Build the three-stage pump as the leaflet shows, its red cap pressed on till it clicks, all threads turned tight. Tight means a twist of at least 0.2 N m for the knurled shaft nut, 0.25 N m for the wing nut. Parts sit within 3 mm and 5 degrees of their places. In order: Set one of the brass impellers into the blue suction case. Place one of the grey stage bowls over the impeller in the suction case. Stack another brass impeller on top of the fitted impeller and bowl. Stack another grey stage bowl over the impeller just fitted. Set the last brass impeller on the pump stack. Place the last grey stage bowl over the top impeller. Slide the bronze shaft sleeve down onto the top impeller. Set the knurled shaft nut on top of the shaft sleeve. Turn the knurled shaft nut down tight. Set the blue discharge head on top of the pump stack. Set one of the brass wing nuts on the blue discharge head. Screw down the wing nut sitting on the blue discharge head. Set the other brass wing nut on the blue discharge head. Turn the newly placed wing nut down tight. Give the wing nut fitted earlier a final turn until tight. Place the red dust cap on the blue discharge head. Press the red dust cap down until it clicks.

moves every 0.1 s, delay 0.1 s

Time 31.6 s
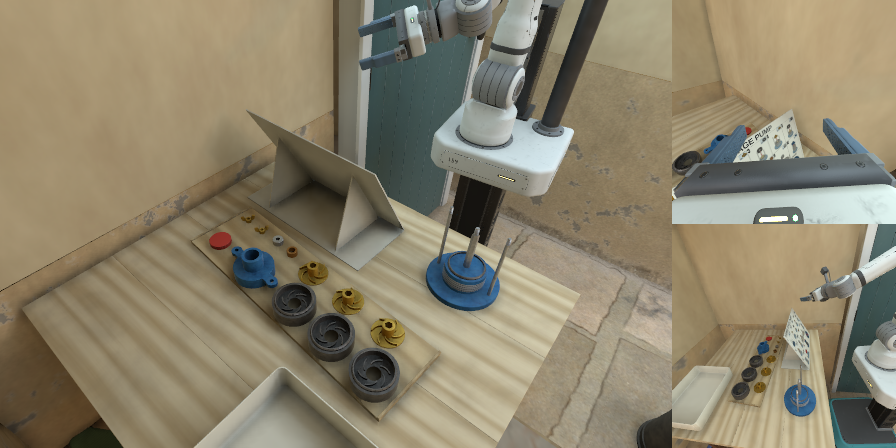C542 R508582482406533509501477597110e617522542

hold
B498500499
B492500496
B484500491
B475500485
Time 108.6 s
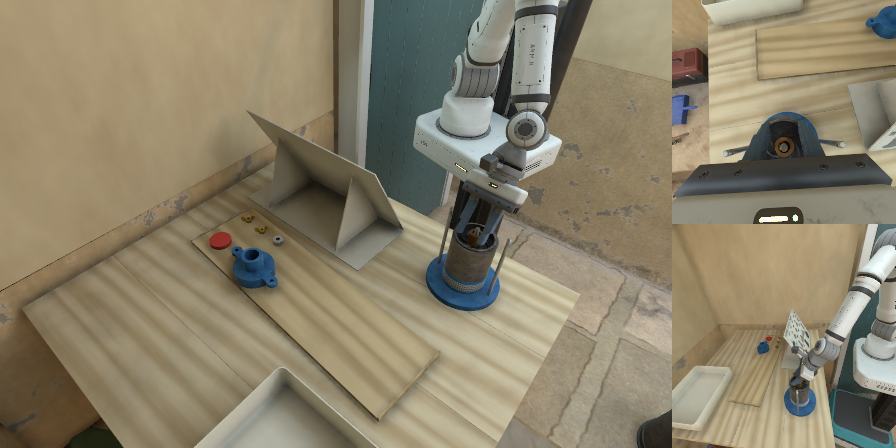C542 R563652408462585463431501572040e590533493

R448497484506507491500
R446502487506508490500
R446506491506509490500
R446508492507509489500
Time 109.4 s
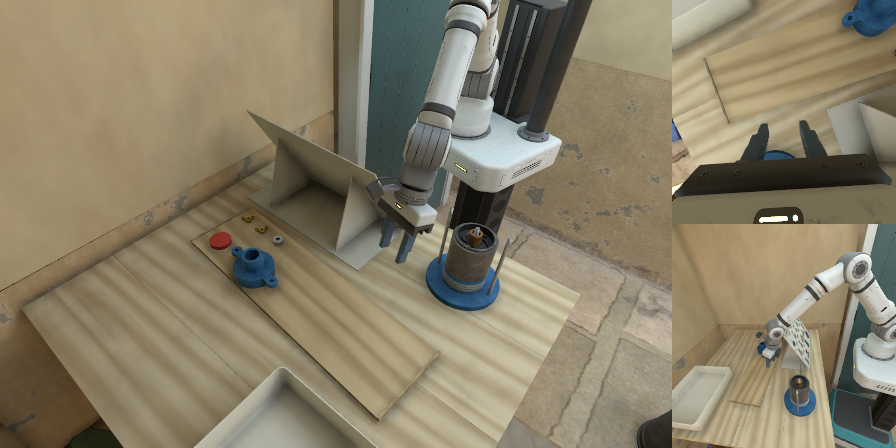C542 R520656400483598486450503587043e565546480

R449515509506508491500
R450516518505507492500
R453516527504505495500
R455515532502503497500
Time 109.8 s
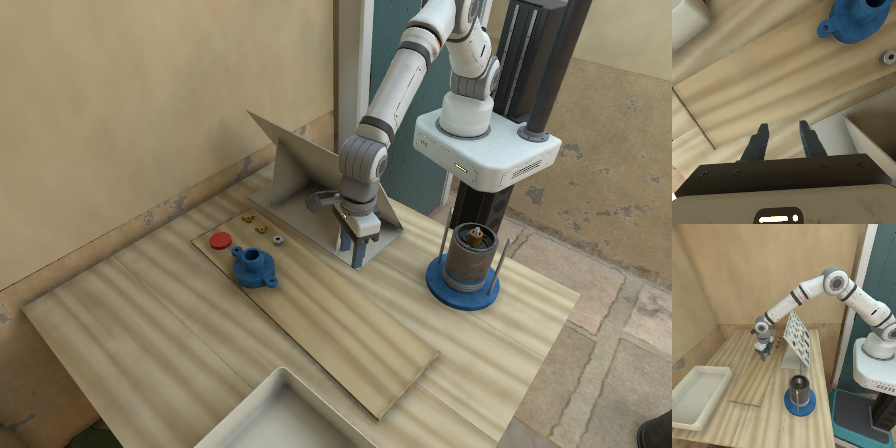C542 R500662404494600496460502592043e550558476

R456514535502502498500
R457513536501502498500
R458516537502502498500
R460517537
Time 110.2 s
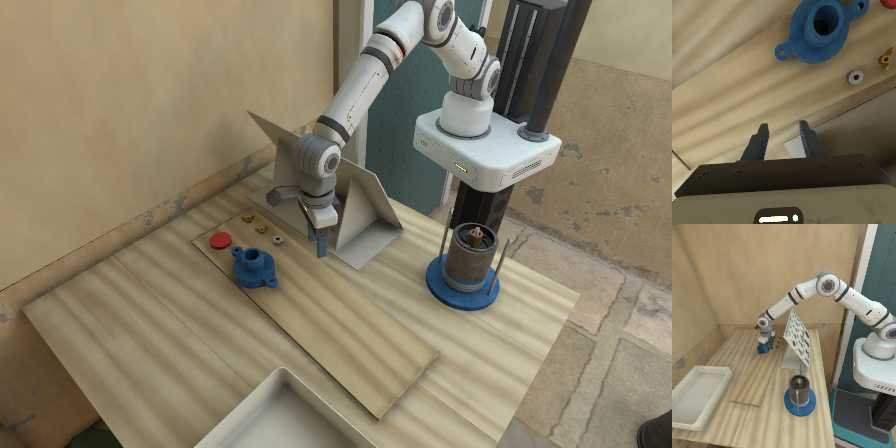C542 R483668418498600498463501593043e539562479

R462520538501501499500
R463522539
R465525539501501499500
R468525537
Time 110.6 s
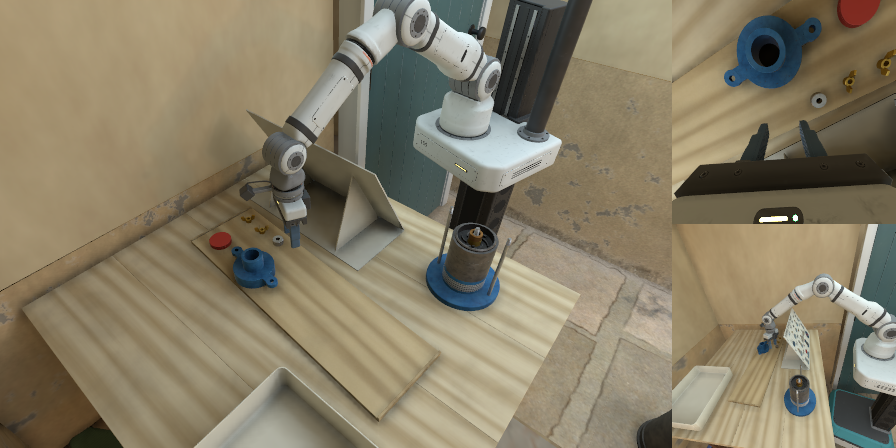C542 R468676433500600499464501593043e529567485

R475521530
R483515522
R491508511
hold
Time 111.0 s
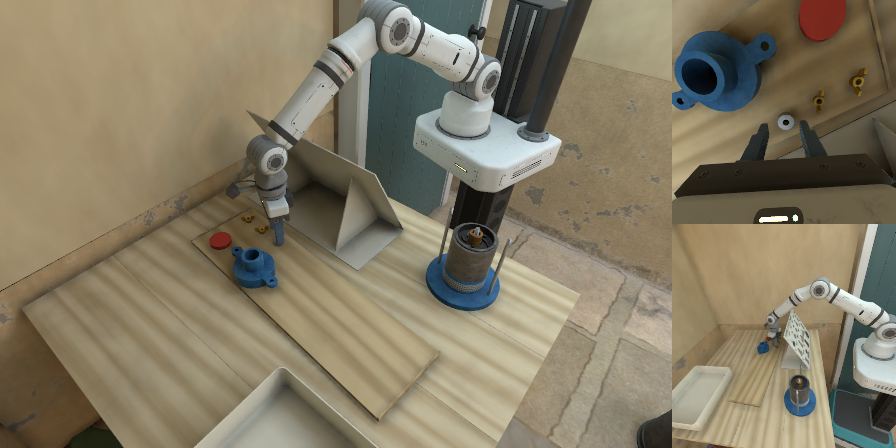C542 R458684444501600500465500594043e521572490

hold
hold
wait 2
R501506500
R501512500
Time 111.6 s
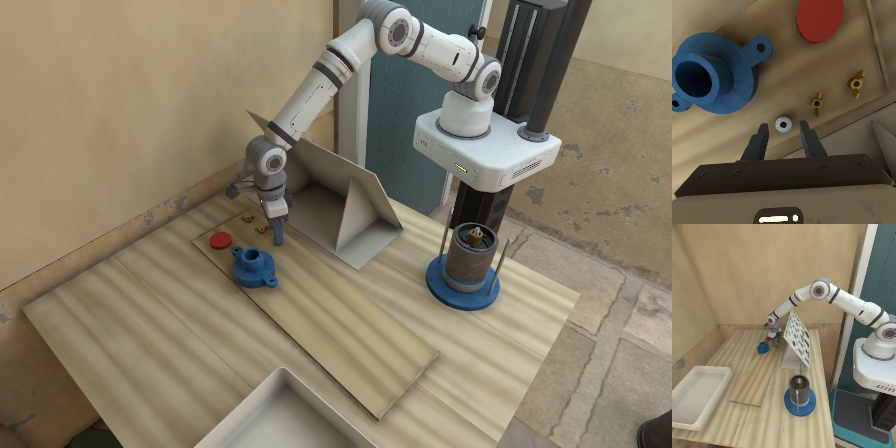C542 R458684445500600500465500594043e521573490

R501517500
R501515500
R501509500
hold
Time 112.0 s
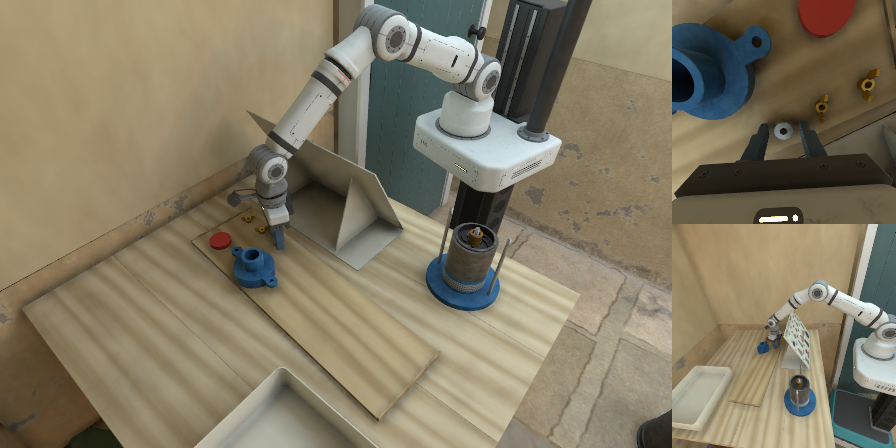C542 R458690445500600500465500594043e519576489

hold
R500500500500500500460
R500500500500500500460
R500500500500500500460
hold
R500499501500500500466
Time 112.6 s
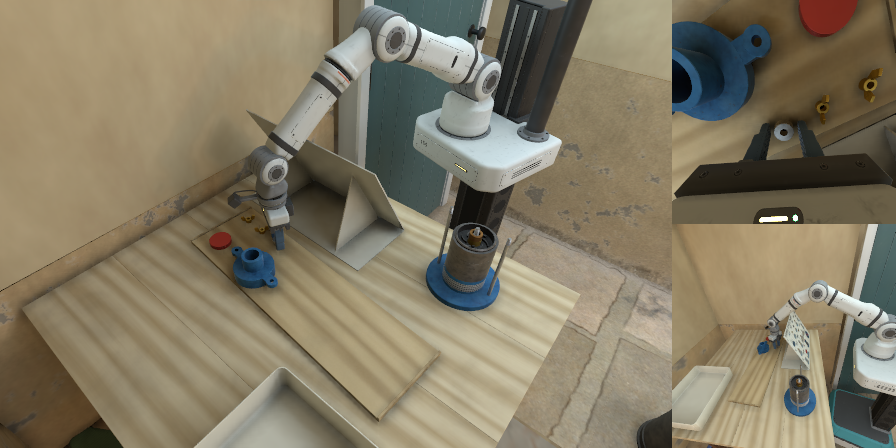C542 R458691445500600500465500594034e519576489

hold
hold
R501500500
hold
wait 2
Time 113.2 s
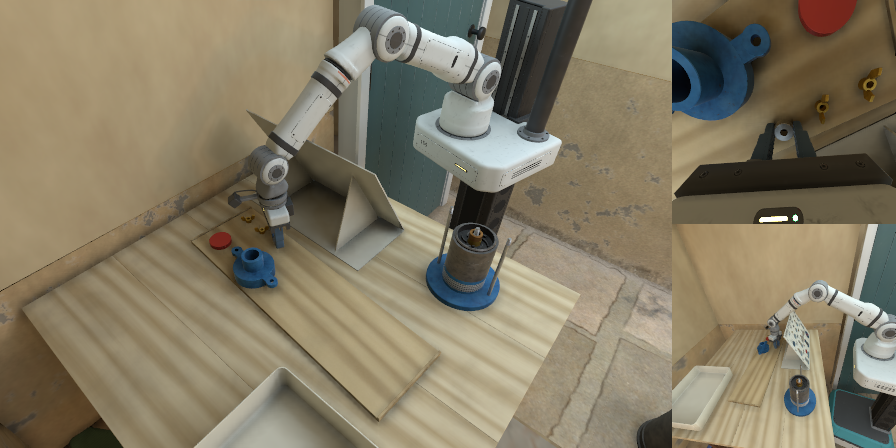C542 R459691445500600500465500594026e519576489

R506490493
R513480485
R523471476500499500500
R531470470500498500500
R536471466500496500500
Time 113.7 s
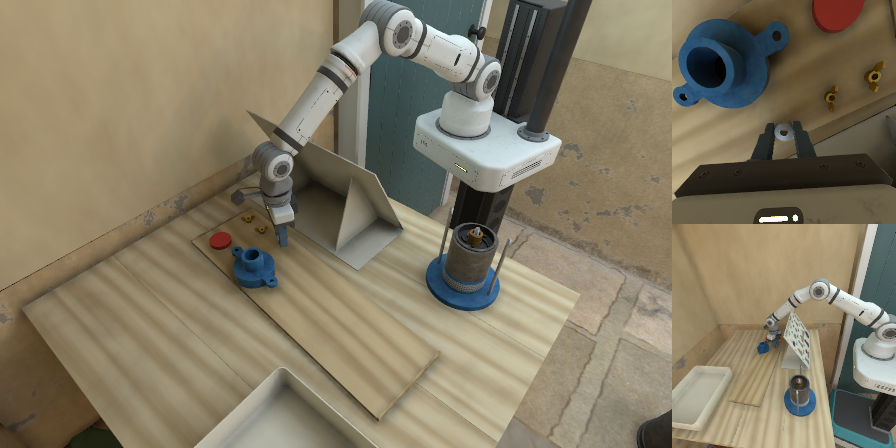C542 R463684440500600500464500593026e523572487

R540475465500496500500
R542479466500495500500
R543480467500494500500
R544481467500492499500
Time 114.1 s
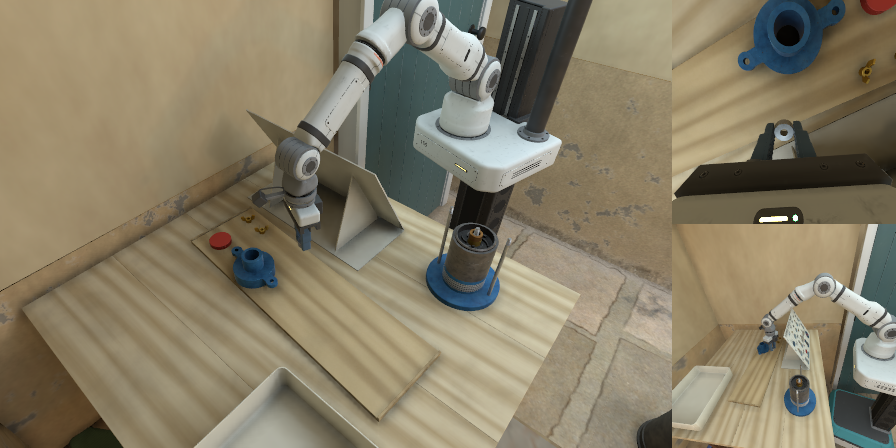C542 R478674426500600500459500591026e534565482

R545481468499491499500
R544480469499490500500
R545479471500489500500
R547479473500488500500
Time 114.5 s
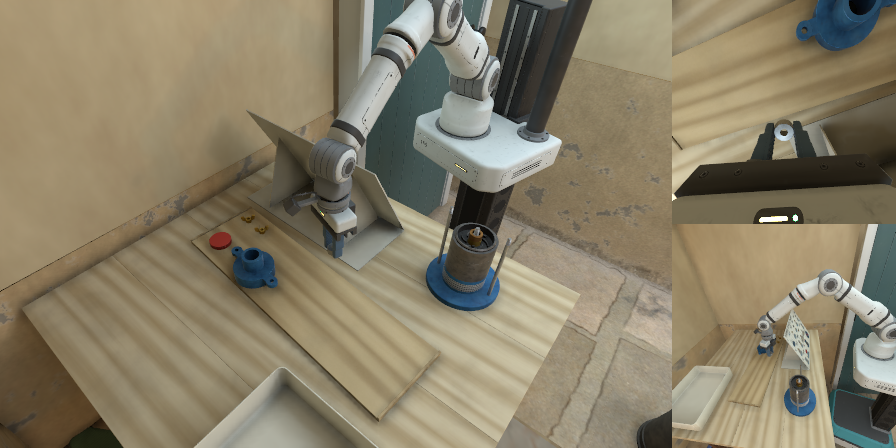C542 R496667413500600500449500586026e544560478

R548479475500488499500
R551480484500489499500
R553481493500489500500
R555483503500490500500
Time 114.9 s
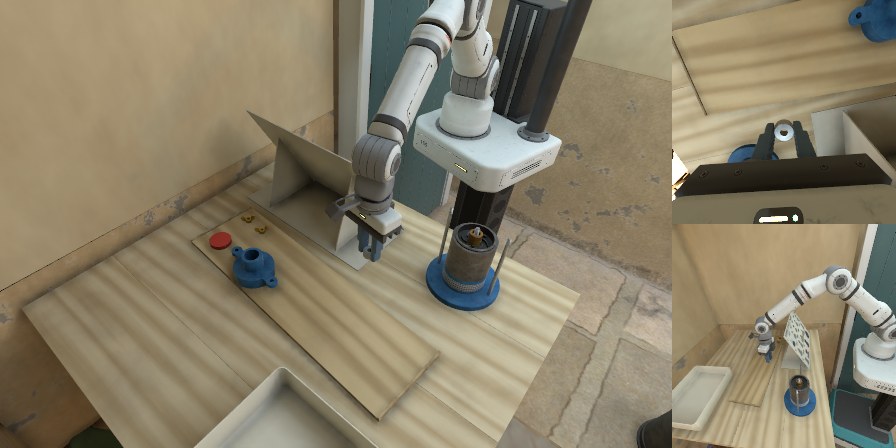C542 R515658403500600500436500577026e555555475

R555483509500491500500
R554485513500491499500
R554485514500490499500
R554486516500490499500
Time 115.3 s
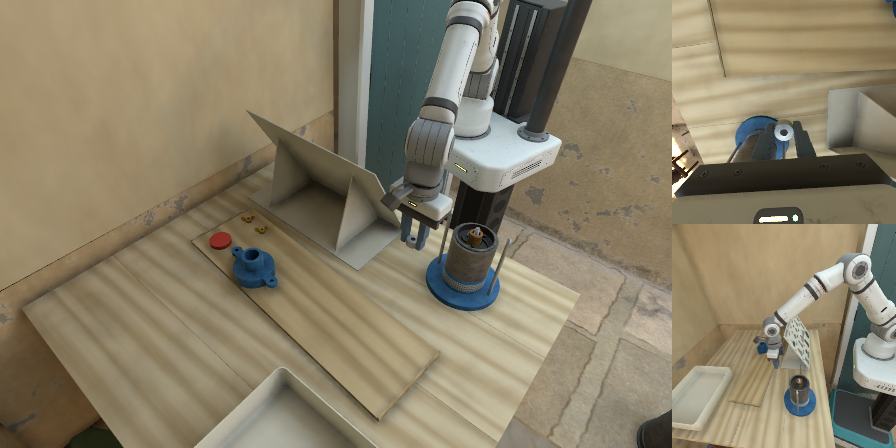C542 R536652406500600500426500567026e567545480

R554486517500490500500
R554488517500488500500
R551488516501487500500
R540491512501488499500
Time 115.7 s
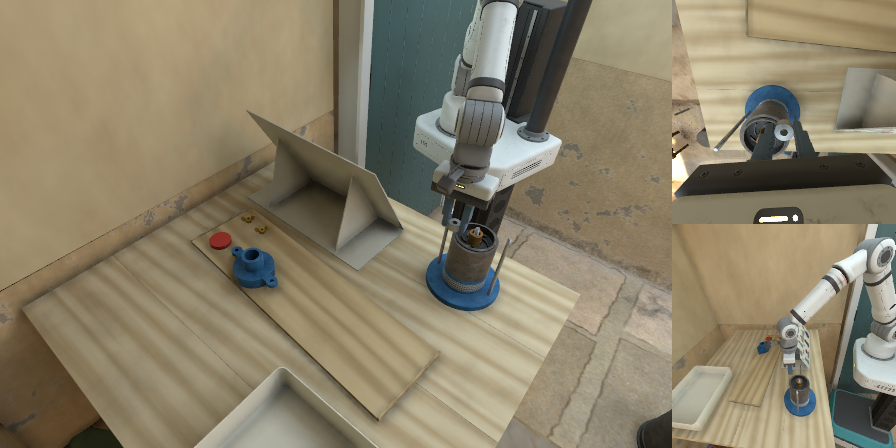C542 R558647412500600499417500555026e578537489

R527494507500490499500
R513498503500494499500
R504500501500497500500
R500500500
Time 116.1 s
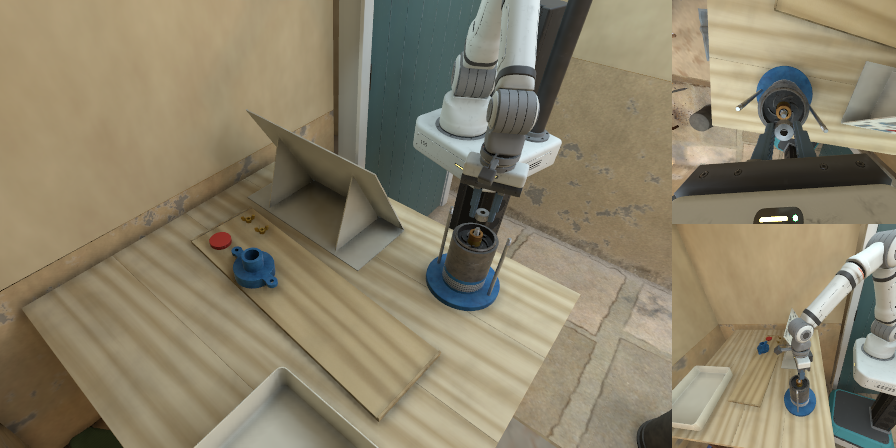C542 R570644416500600500410500543026e584534493

hold
hold
R497505495
R495510492
R495514493
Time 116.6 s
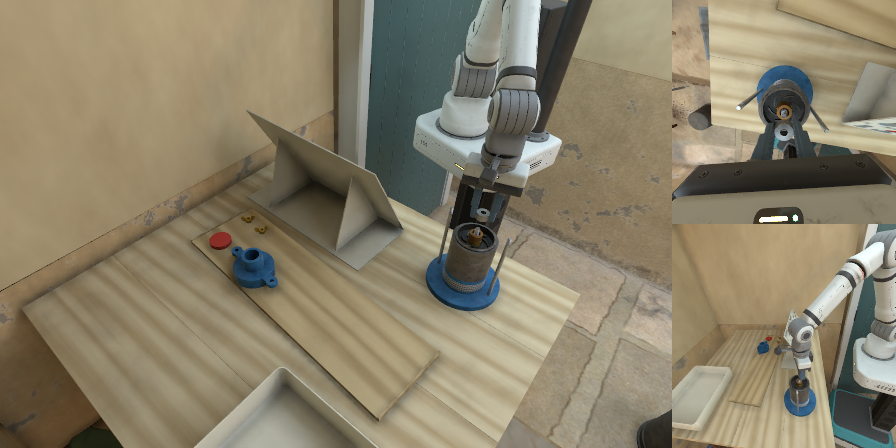C542 R570645415500600500410500543026e583534492

R498513497
R500510500
R501508500
R500507500
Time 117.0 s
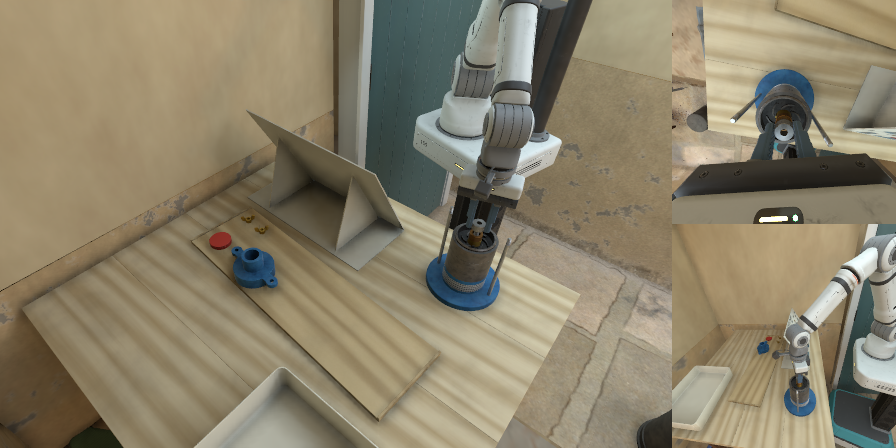C542 R569650413500600500410500543026e582536488

R500507500
hold
hold
R500503500500518500500
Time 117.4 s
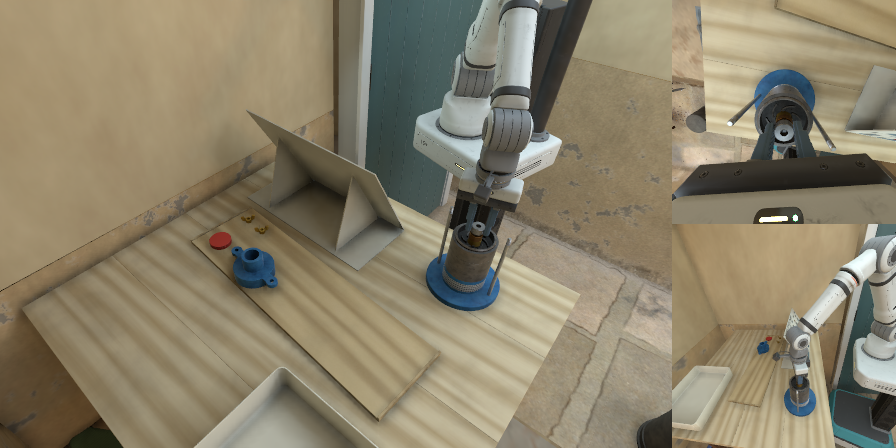C542 R569652413500600500410500543026e582537487

R500502500500536500500
R500502500500550499500
R500502500500556499500
R500501500500559499500
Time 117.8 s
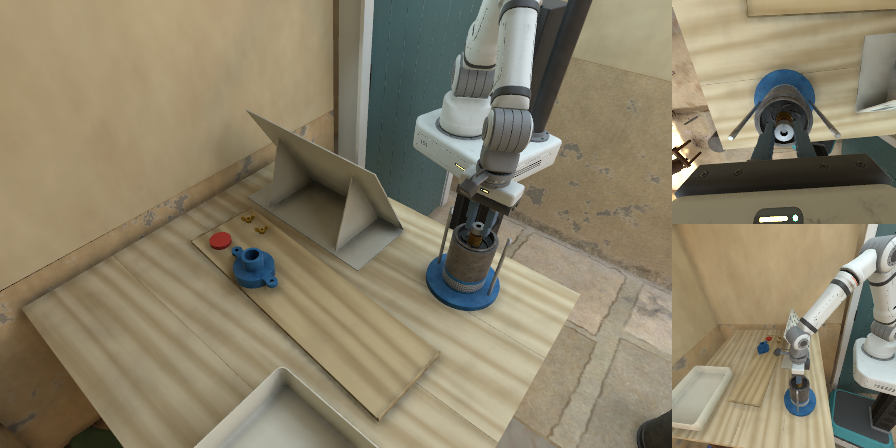C542 R569652413500600500433500574026e582537487

R500501500500560499500
R500500500500560499500
R500500500500558499500
R500500500500549500500
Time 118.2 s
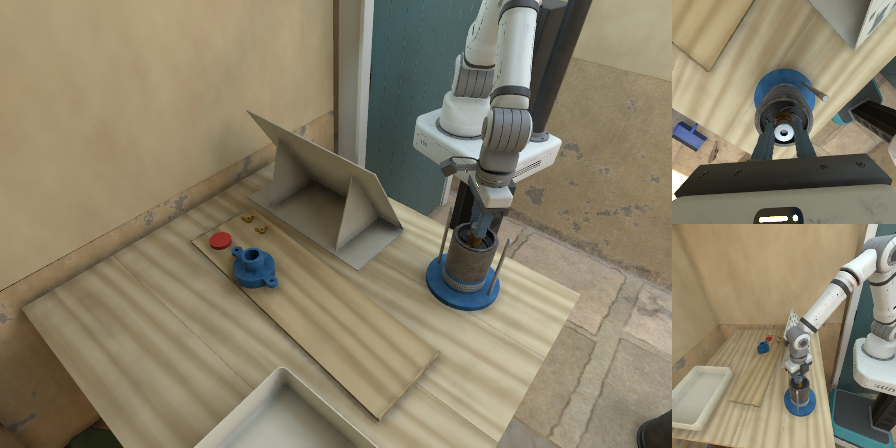C542 R569652414500600500508500600026e582537488

R500500500500537500500
R500500500500521500500
hold
hold
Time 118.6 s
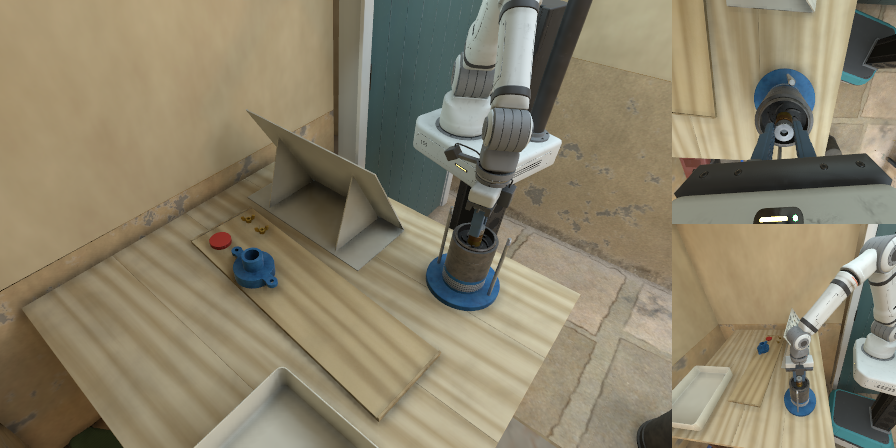C542 R569652414500600500557500582026e582537488

hold
R500500499500500499510
R500500499500500499509
R500500499500500500500
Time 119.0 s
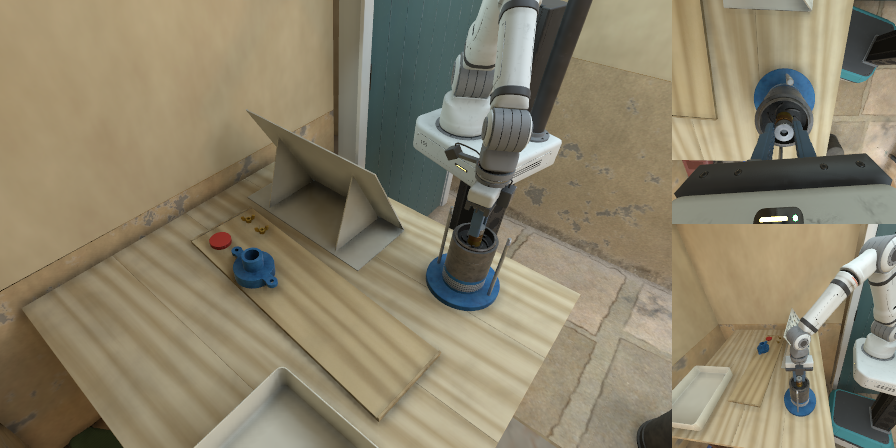C542 R569652414500600500558500581026e582537488

hold
hold
hold
R497498503
R492496507
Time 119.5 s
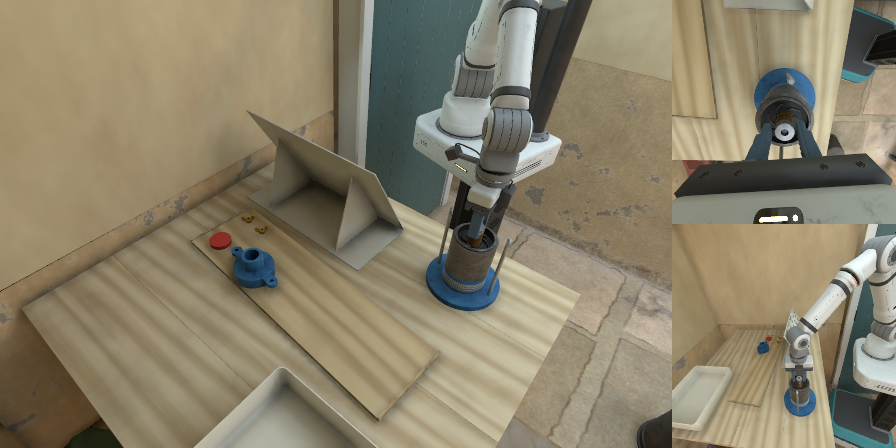C542 R569652414500600500558500581035e582537488

R488495510
R486497510
R490499507
R495500504
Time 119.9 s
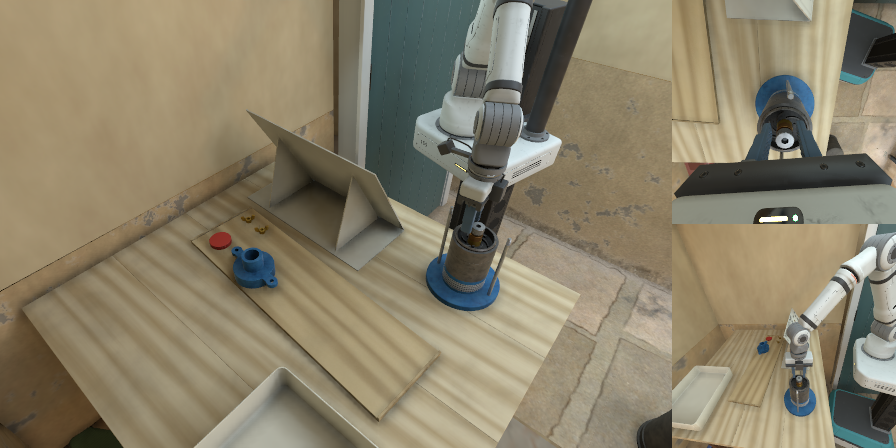C542 R565650417500600500558500581035e581535490

hold
hold
R500499500500500500465
hold
hold
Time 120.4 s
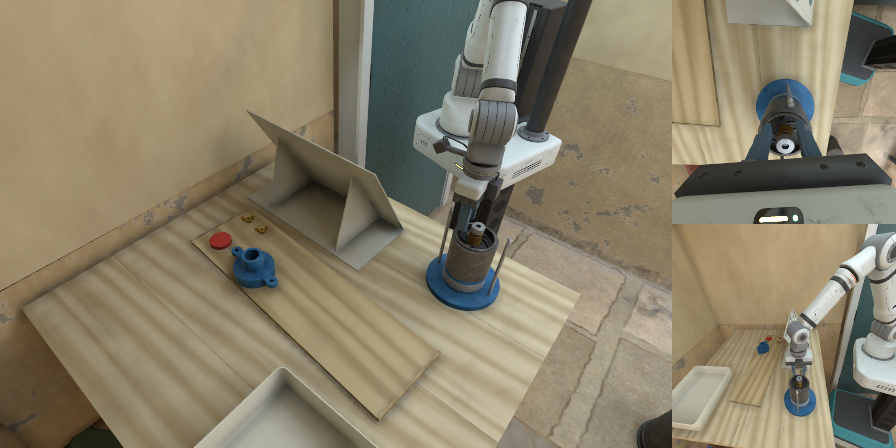C542 R563650418500600500558500581035e580535491

R500500500
hold
hold
hold
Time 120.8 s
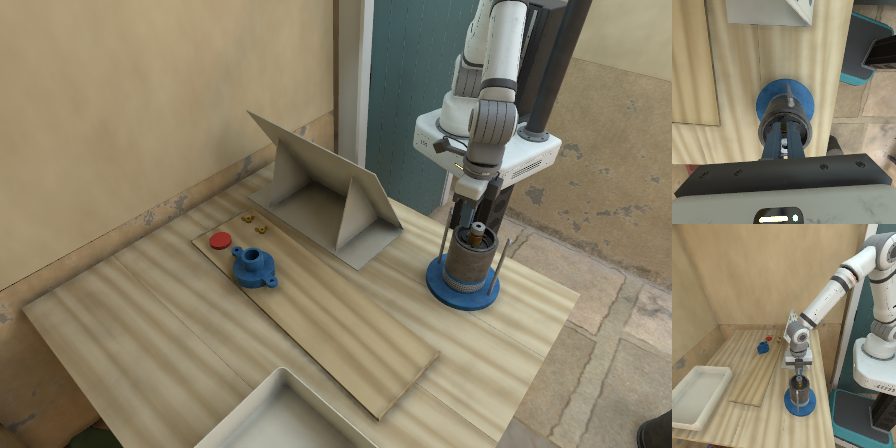C542 R563650418500600500558500581003e580535491

hold
R503500502
R508500506
R513500507
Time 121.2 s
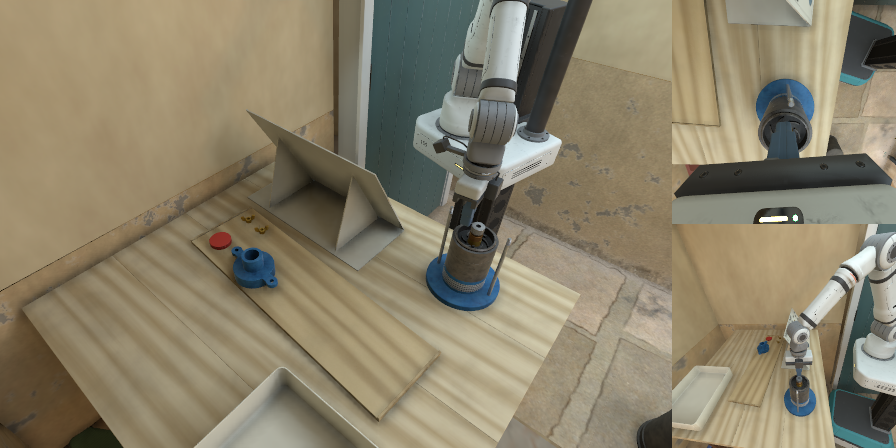C542 R564650418500600500558500581000e581535491

R515500506
R518500499
R524500490
R523500482
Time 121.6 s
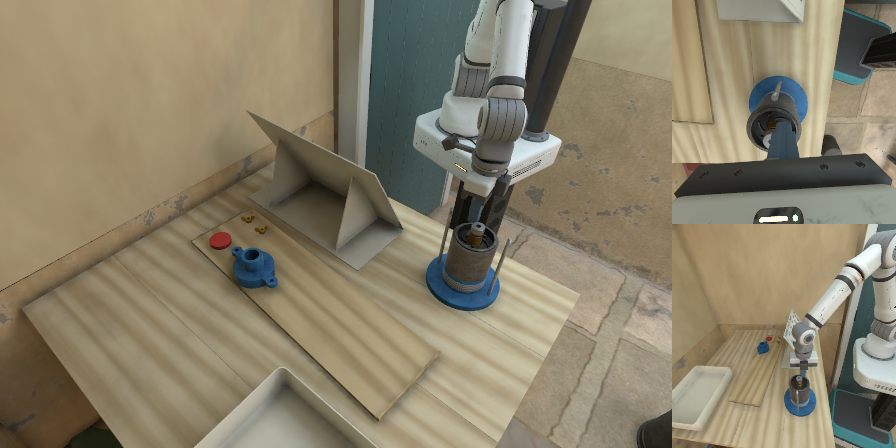C542 R569650420500600500558500581000e583534493

R515500481
R501500480
R489500476
R482500478
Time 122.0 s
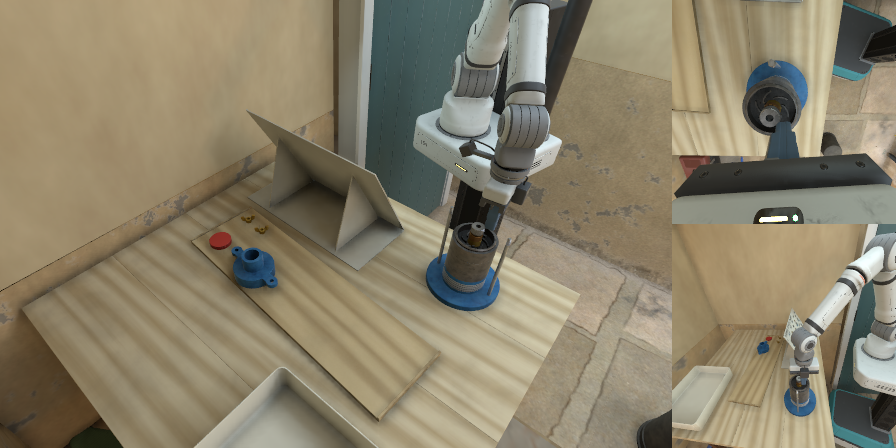C542 R575650413500600500558500581000e585536488

R481501486
R480500499
R476500511
R477500518
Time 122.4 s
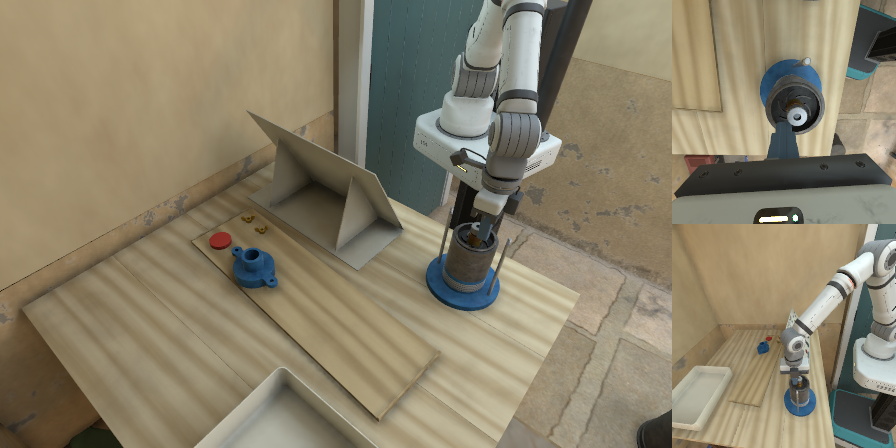C542 R569650407500600500558500581000e582539484

R486500518
R500500519
R511500524
R517500523
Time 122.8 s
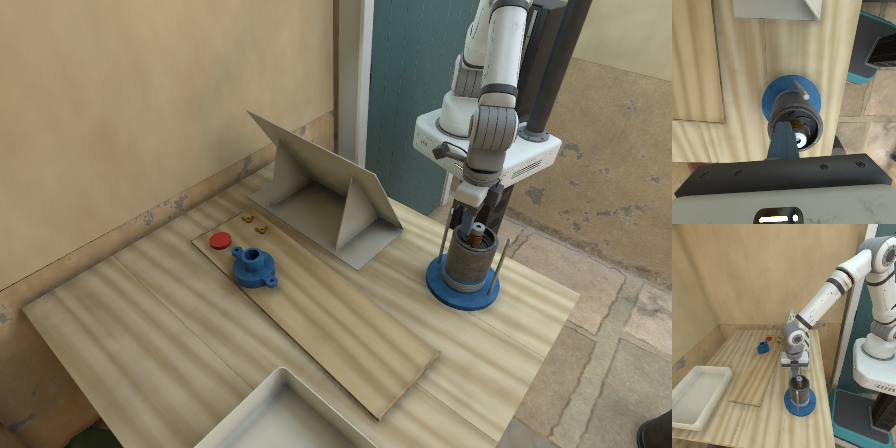C542 R563651414500600499558501581000e580537488

R519500514
R519500500
R523501489
R522501482
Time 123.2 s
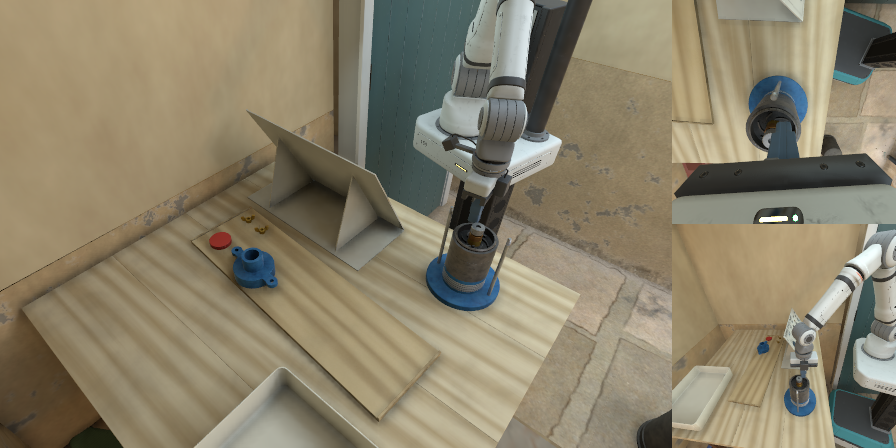C542 R569651420500600500558500581000e583534492

R515500481
R501500480
R489500476
R482500477
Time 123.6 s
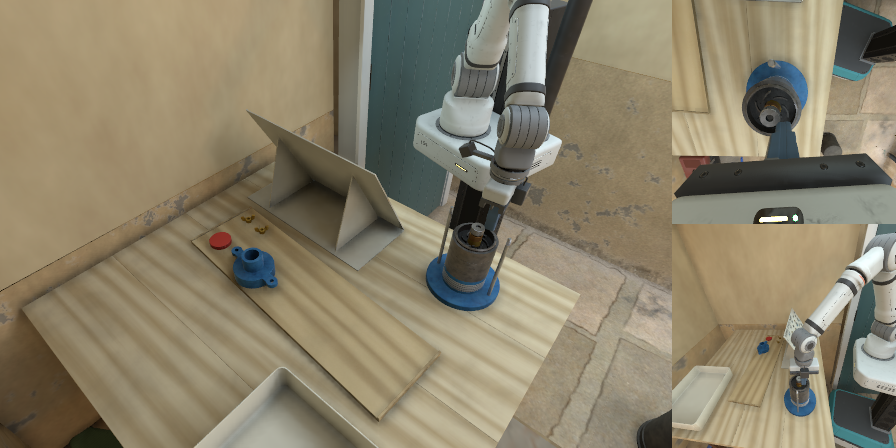C542 R575651414500600500558500581000e585536488

R480500486
R480500499
R476500511
R477500518
